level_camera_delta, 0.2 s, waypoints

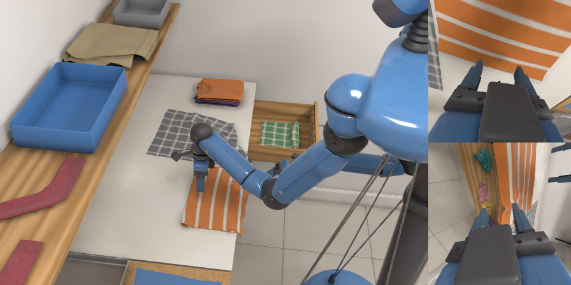R 213 1298 1412, -79 61 1, -61 -79 1, 55. L -24 1242 1370, 0 100 8, -3 8 -100, 71. Base. Camera 2083, 1 62 79, 100 -2 0

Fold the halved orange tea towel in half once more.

R496510471500501507500 L482514507493509500501 B500500500
